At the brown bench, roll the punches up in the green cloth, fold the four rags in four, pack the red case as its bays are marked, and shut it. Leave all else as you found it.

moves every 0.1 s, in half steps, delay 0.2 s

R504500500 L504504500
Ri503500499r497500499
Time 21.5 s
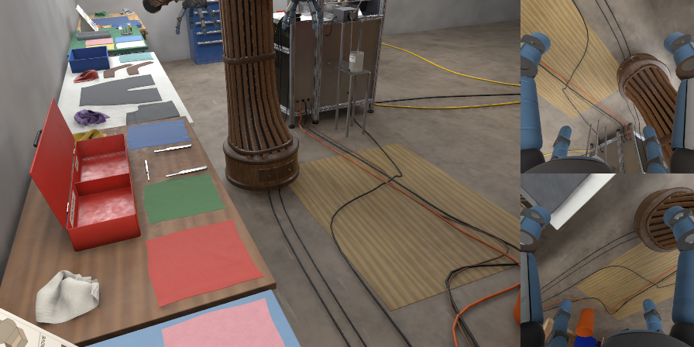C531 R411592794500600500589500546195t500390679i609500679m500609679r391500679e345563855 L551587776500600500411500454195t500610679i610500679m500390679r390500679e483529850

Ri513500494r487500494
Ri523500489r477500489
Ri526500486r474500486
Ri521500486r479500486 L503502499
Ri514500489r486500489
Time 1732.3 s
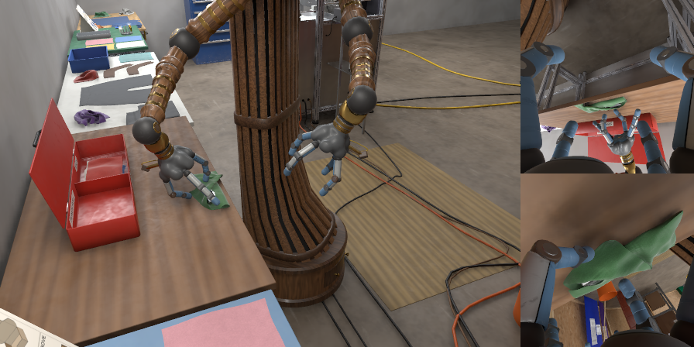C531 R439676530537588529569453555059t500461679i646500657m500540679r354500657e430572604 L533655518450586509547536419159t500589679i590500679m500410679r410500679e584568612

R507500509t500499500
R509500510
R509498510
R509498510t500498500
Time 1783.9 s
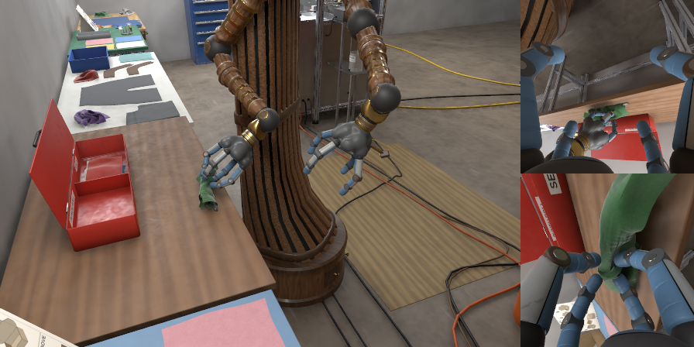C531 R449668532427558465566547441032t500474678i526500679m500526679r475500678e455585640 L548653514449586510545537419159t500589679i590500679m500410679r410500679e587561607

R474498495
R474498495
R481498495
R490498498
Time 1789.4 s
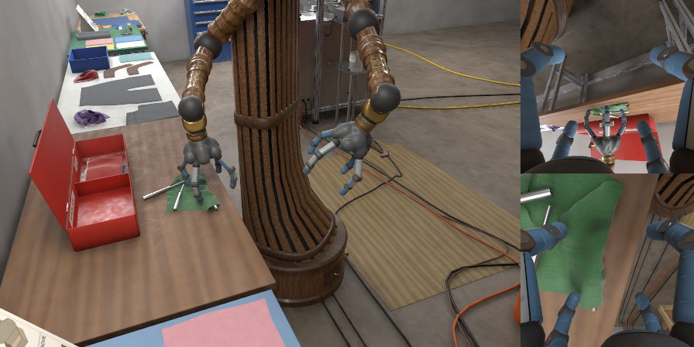C531 R449676537509599505596493472150t500415679i585500679m500585679r416500679e446580635 L547653514449586510545536419159t500589679i590500679m500410679r410500679e587561607

R505508504
R509502505
R512498507
R512496507
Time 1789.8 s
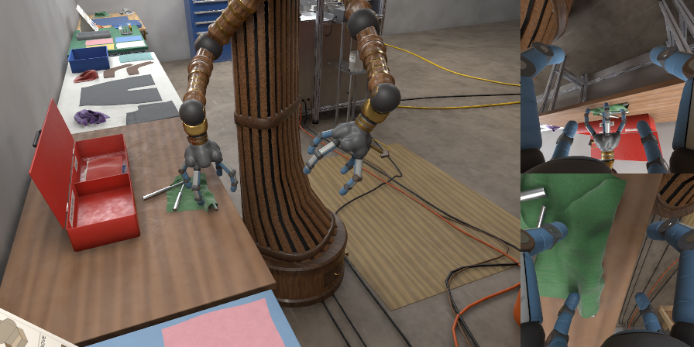C531 R450679537509599505596493472150t500415679i585500679m500585679r415500679e447581634 L547653514449586510545537419159t500589679i590500679m500410679r410500679e587561607

R512492507r500500499
R514488509
R515486510
R518488509
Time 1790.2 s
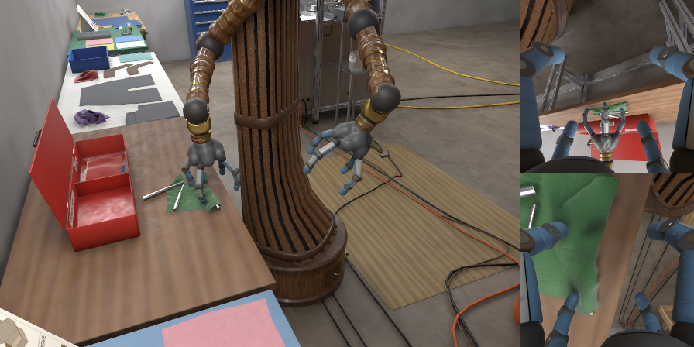C531 R452679538509599505596493472150t500415679i585500679m500585679r415500679e448581636 L547653514449586510545537419159t500589679i590500679m500410679r410500679e587561607

R516492508
R514496507r502501501
R512498507
R512498507
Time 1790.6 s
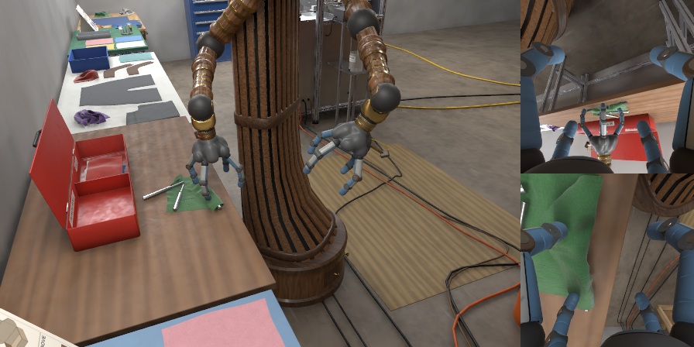C531 R456676540509599505596493472150t500415679i585500679m500585679r414500678e448581638 L547653514449586510545537419159t500589679i590500679m500410679r410500679e587561607

R514498507r501500500
R514500507r499500500
R512500507r499500500
R512502507
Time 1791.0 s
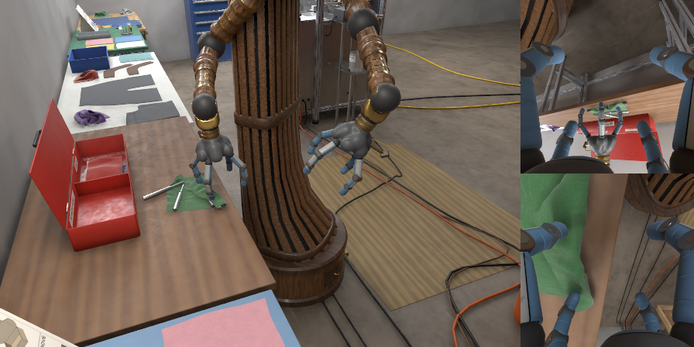C531 R459676541509599505596493472150t500415679i585500679m500585679r416500679e449581639 L547653514449586510545537419159t500589679i590500679m500410679r410500679e587561607

hold
Rr501501500
hold
hold
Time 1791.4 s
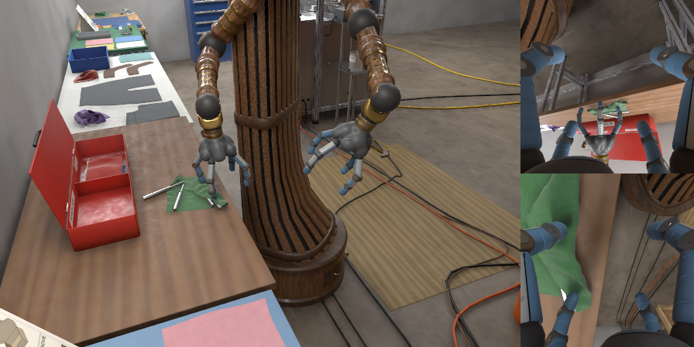C531 R461676541509600504596493472150t500415679i585500679m500585679r414499679e450581640 L547653514449586510545537419159t500589679i590500679m500410679r410500679e587561607

R508506507
R515514510e511510498
R519516511r503503501
R520518510
R518518509r507505502
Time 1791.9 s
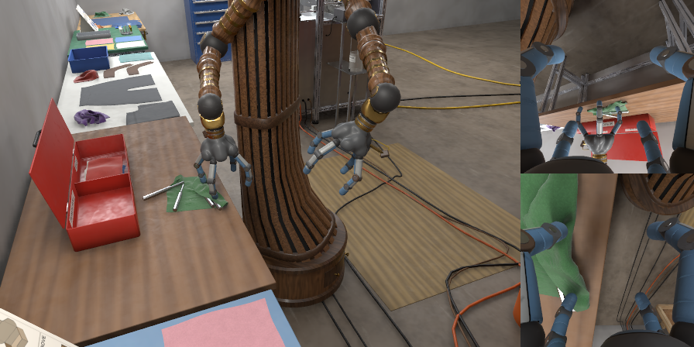C531 R463677542508600503596493471150t500415679i585500679m500585679r411497678e451581641 L547653515449586510545536419159t500589679i590500679m500410679r410500679e587561607

R515516510508498496500r507506502
R515516510r507506503
R513508505r501500501
R514500507r498498500
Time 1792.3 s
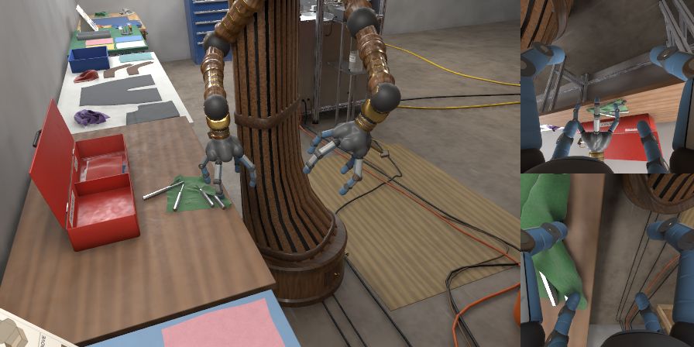C531 R467680544508600502596493472150t500415679i585500679m500585679r417502679e453582643 L547653515449586510545537419159t500589679i590500679m500410679r410500679e587560607

R515500510t500501499r498498499
R515500510r499499499
R515500510
R509500505
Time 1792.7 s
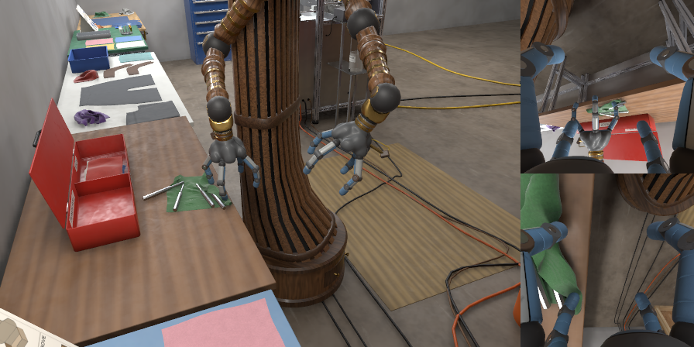C531 R470680544509600504596493472150t500415679i585500679m500585679r415500679e453583642 L547653514449586510545537419159t500589679i590500679m500410679r410500679e587561607

Rt500500501
hold
hold
hold
R503494503r501501501
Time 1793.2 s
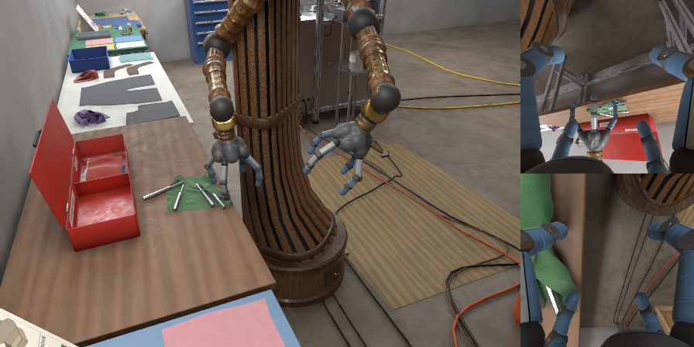C531 R471680545509599505596493472150t500415679i585500679m500585679r415499678e454583642 L547653514449586510545537419159t500589679i590500679m500410679r410500679e587561607

R507484505
R500464504
R489450502t500502500i497500500m500498500r503500500
R464452504499502502500
R441464510499506504500t500505500i492500500m500492500r507500500
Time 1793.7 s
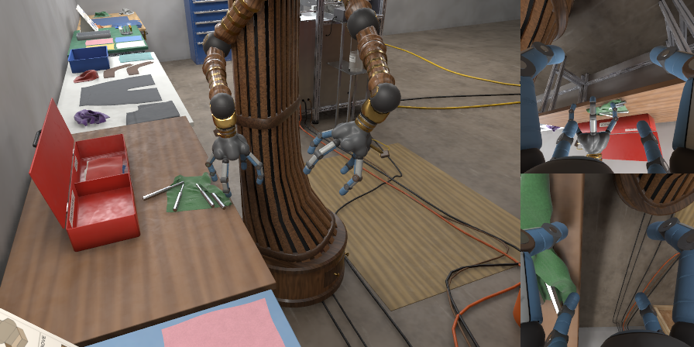C531 R472676545509599505596493472150t500415679i585500679m500585679r415500679e453582643 L548653514449586510545537419159t500589679i590500679m500410679r410500679e587561607

R430468510496506505500i496500500m500496500r503500500
R428468509496506505500t500505500i495500500m500496500r505500500e494482517
R427468511497508507500t500507500i495500500m500495500r505500500e484474513
R429470512497508507500t500504500i495500500e472464511
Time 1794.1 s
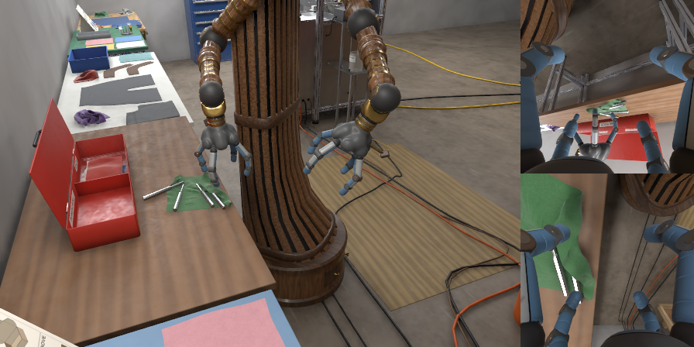C531 R461668546507600503595495469140t500420679i579500679m500579679r421500679e450577646 L547653514449586510545537419159t500589679i590500679m500410679r410500679e587561607

R430470510497506507500t500507500i495500500m500495500r505500500
R434470510498506506500t500502500i495500500m500495500r505500500
R459480506497504503500t500503500m500495500r505500500
Ri496500500
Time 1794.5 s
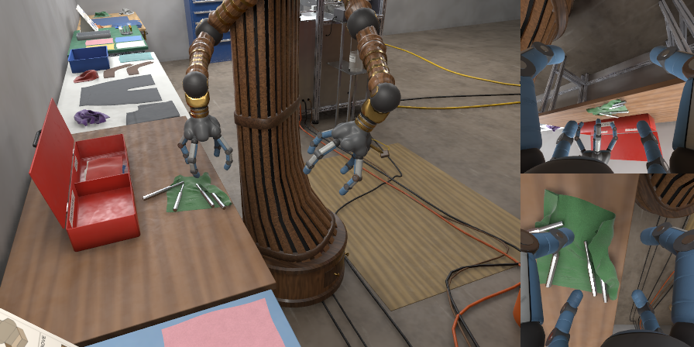C531 R445661548501600501593499464129t500426679i574500679m500575679r426500679e446570650 L547653514449586510545537419159t500589679i590500679m500410679r410500679e587561607

Rt500506499i491500499m500492499r508500499
R501500503t500501500i498500500m500498500r502500500
Rt500502500i499500500m500498500r502500500
R503504503501504498500t500501500
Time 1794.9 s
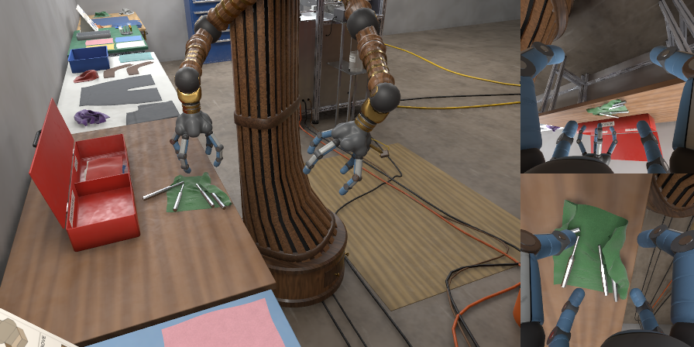C531 R440658549500600500593500463119t500430679i568500679m500569679r431500679e446568651 L547653515449586510545536419159t500589679i590500679m500410679r410500679e587561607

R505508504502508494500t500503500i498500500m500497500r503500500
R504510506503508493500i497500500
R504510506501508492500t500505499i491500499m500492499r508500499
R505510504501508492500t500504500i496500500m500496500r504500500e498504493
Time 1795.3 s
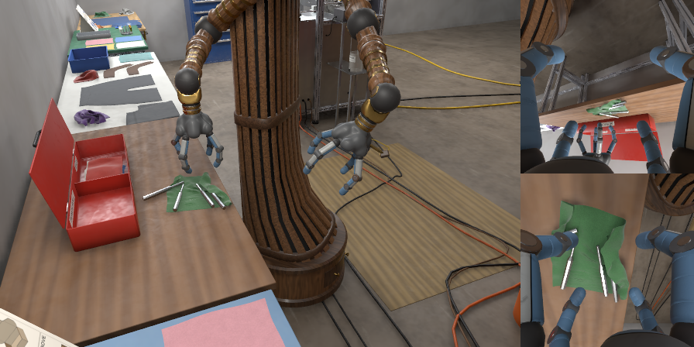C531 R440660549502600500592498460114t500433679i566500679m500567679r433500679e446569651 L547653514449586510545536419159t500589679i590500679m500410679r410500679e587561607

R505508504501508492500t500503500i497500500m500497500r503500500e490496492
R504508506501510492500t500506499i493500499m500492499r508500499e492498493
R504510506501510492500t500504500i496500500m500496500r504500500e500506494
R504510506502508494500t500504501i497500501m500497501r503500501e505510493
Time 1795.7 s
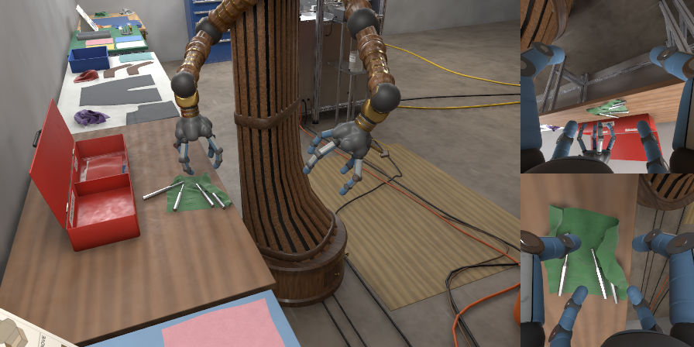C531 R442662549508600501589493454104t500437679i561500678m500561679r439500679e446570650 L547653514449586510545536419159t500589679i590500679m500410679r410500679e587561607

R505510504502508494500t500504501i497500501m500497501r503500501
R505510504501508492500t500505500
R504508506501508492500t500503499i496500499m500496499r504500499
R504508506503508493500t500506498i492500498m500491498r509500498
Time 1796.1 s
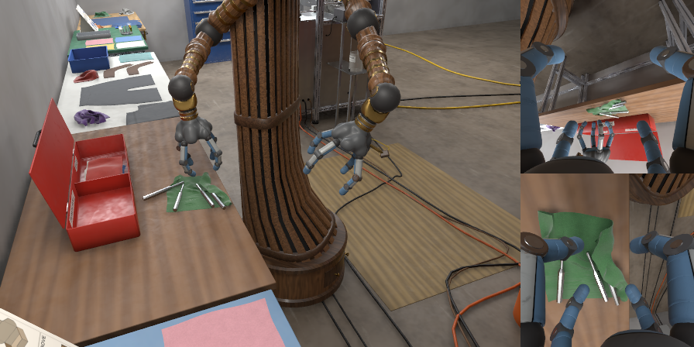C531 R443664550513599502585489448094t500443679i556500679m500556679r444500679e447571650 L547653514449586510545536419159t500589679i590500679m500410679r410500679e587561607

R505510504503508493500t500505500i496500500m500495500r505500500
R507510505500508494500t500503501i497500501m500497501r503500501e500504494
R504510506500510494500t500502501i498500501m500497501r503500501e493496495
R504510506501510492500t500504500i496500500m500496500e494498493
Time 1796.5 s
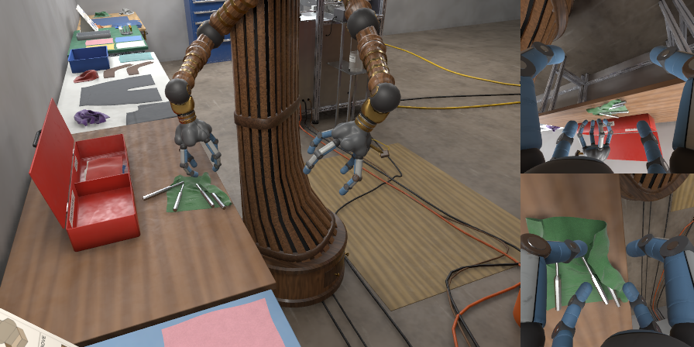C531 R444667551520598503581485443080t500449678i549500678m500549678r451500678e448573649 L547653514449586510545536419159t500589679i590500679m500410679r410500679e587561607

R505510504501508492500t500502499i498500499m500497499r503500499
R505510504501508492500t500505499i493500498m500493498r507500498
R504510506502508494500t500504500i496500500m500496500r504500500
R504510506502508494500t500503501r503500501
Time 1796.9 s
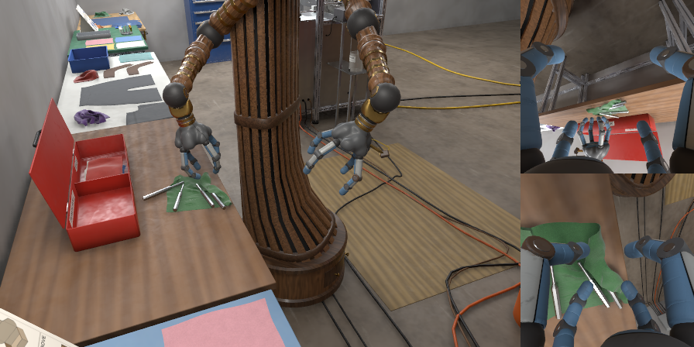C531 R445669551525597502576481437073t500453678i547500678m500546679r454500679e448573649 L547653514449586510545536419159t500589679i590500679m500410679r410500679e587561607

R504510506501508492500t500503501i498500501m500498501r502500501
R503514503t500501500i500500501m500501500r499500500
R501518503t500503499i496500499m500495499r505500499
R501522503t500502500i499500500m500498500r502500500
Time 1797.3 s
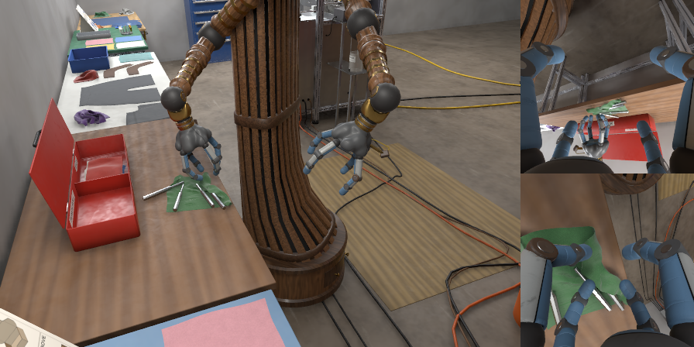C531 R446671552530595501571479433066t500457679i543500678m500542678r458500679e449575648 L547653514449586510545536419159t500589679i590500679m500410679r410500679e587561607

R501522503t500502500i498500500m500498500r502500500
R501522503t500504499i494500498m500495498r506500498
R503520503t500501500i499500500m499500500r501500500
R507512505500498500500t500503499i496500499m500496499r504500499
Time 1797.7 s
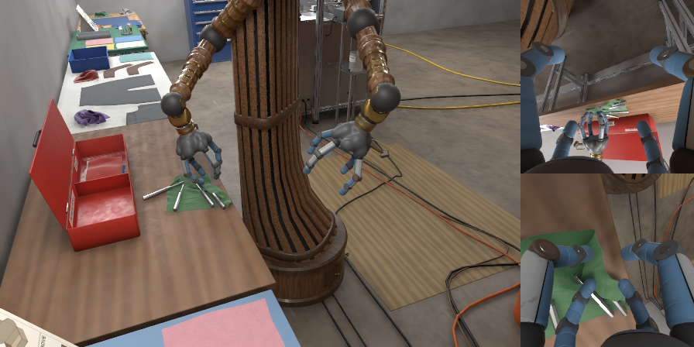C531 R447676552531595501570478432060t500459678i541500678m500539678r461500678e450576647 L547653514449586510545536419159t500589679i590500679m500410679r410500679e587561607

R513504505500496500500t500504498i494500498m500493498r506500498
R515500506499494502500t500504499i495500499m500494499
R517498506499492502500t500501500i499500500m500498500r502500500
R517498506500492500500t500499501i502500501m500502501r498500501
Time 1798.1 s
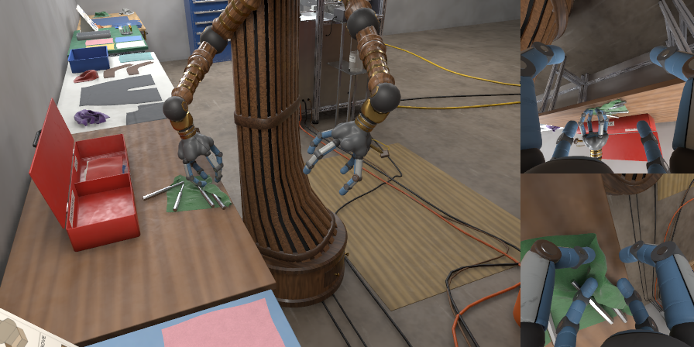C531 R448679552531595502571478433052t500463677i536500677m500535677r466500677e451577647 L547653514449586510545536419159t500589679i590500679m500410679r410500679e587561607

R517500506500494500500r497500502
R517500506500494500500t500499501i502500501m500503501
R517500506500494500500t500499501i502500501r498500501
R515500506500492500500i502500501m500502501r498500501
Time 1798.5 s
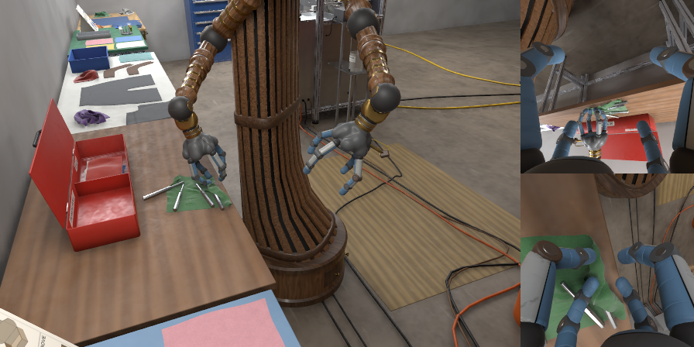C531 R452679553530595503575478437049t500464677i535500677m500533677r467500677e451577647 L547653514449586510545537419159t500589679i590500679m500410679r410500679e587561607

R515498506501492498500
R515500506501494498500
R515500506500494500500
R514500507498492499500
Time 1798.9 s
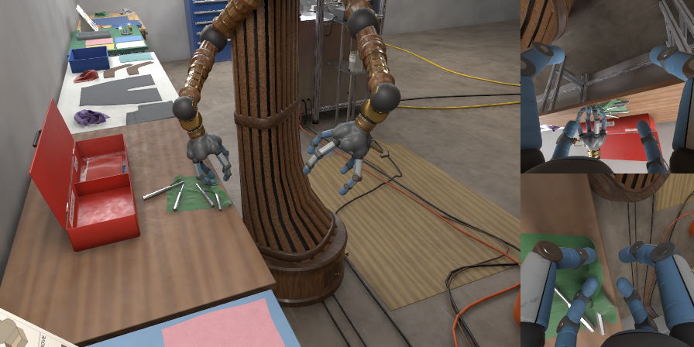C531 R455679554530595505578478441052t500464678i537500678m500535678r465500678e450576648 L547653514449586510545536419159t500589679i590500679m500410679r410500679e587561607

R514500507498492499500
R515500506500494500500
R515502506500494500500
hold
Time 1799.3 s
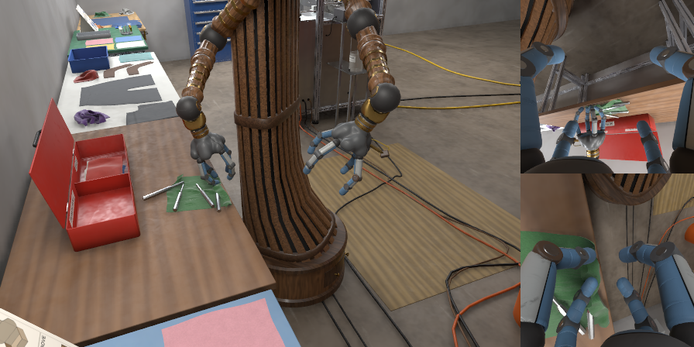C531 R458679556530595506581478446052t500464678i537500678m500536678r465499678e450576648 L547653514449586510545536419159t500589679i590500679m500410679r410500679e587561607

R503500503
R501500503501500498500
Ri501500501
Rm500501501
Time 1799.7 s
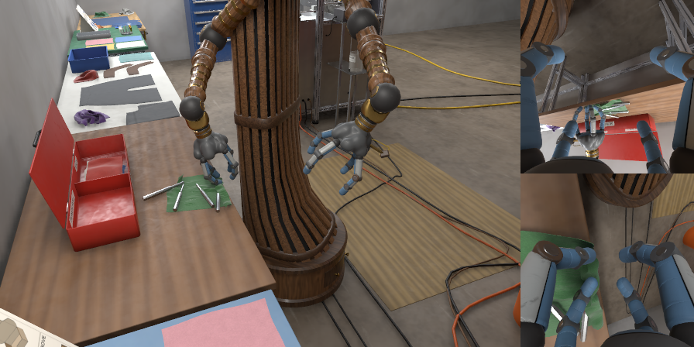C531 R460679556529595507583478448052t500464678i537500678m500536678r465499678e450576648 L547653514449586510545537419159t500589679i590500679m500410679r410500679e587561607

R501500503
R505490504e492494499
R507478505499500502500e484482503
R504460501496496511500t500498501i501500500m500501500r498501501e481472510
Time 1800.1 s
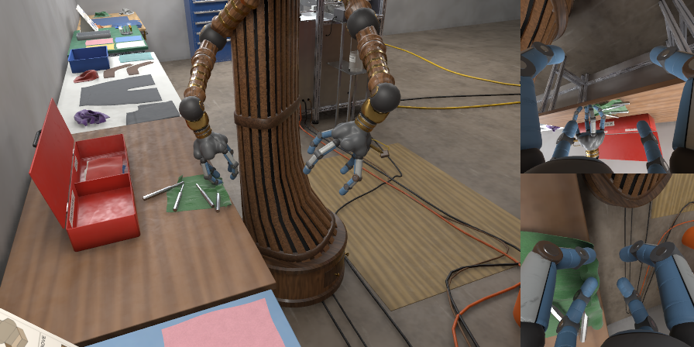C531 R460679556530595508582478448053t500464678i538500679m500536679r465499678e450576648 L547653514449586510545536419159t500589679i590500679m500410679r410500679e587561607

R496448494495492519500m500502500r497500501e477466511
R477450483494492521500t500492500i507500500m500509500r490500500e493490502
R457458471493494519500t500498500i502500500m500503500r497500500e505512493
R445462464494494517500t500494500i506500500m500506500r493500500e507520486
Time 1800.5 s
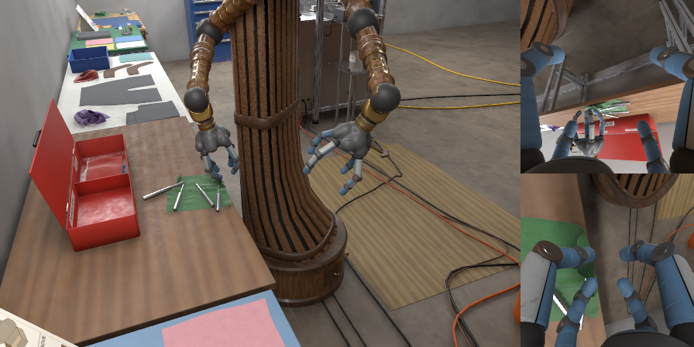C531 R461672555522597506585484451056t500462679i538500679m500537679r463500679e446570650 L547653514449586510545537419159t500589679i590500679m500410679r410500679e587561607

R444462462494494517500t500498500i502500500m500502500r497500500e511526481
R446462463494494517500t500492500i508500500m500508500r492500500e522536481
R450466468496494518500t500489500i512500500m500512500r488500500e516532480
R468478482498496512500t500486500i515500500m500515500r486500500e504514484
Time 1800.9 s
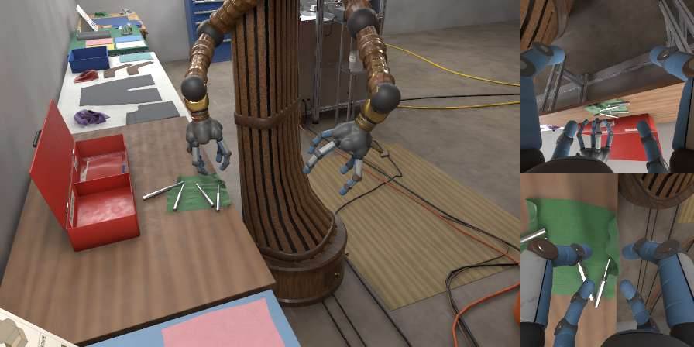C531 R449663548508600502589493455068t500456679i544500679m500544679r456500679e448573649 L547653514449586510545536419159t500589679i590500679m500410679r410500679e587561607

hold
hold
hold
R501504496t500501500i499500500m500499500r501500500
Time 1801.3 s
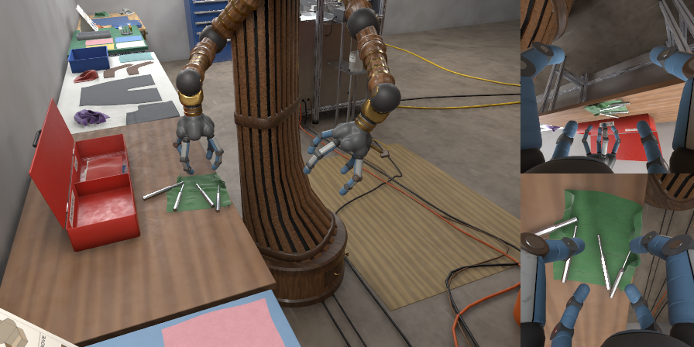C531 R442658543501600500591500458093t500443679i556500679m500556679r444500679e450577646 L548653514449586510545537419159t500589679i590500679m500410679r410500679e587561607

R504510491500498500500t500504499i494500499m500494499r506500499
R505514487500496500500t500502500i497500500m500497500r503500500
R505514487498496499500t500505500i495500500m500495500r505500500
R505512487498496499500i495500500m500495500r504500500
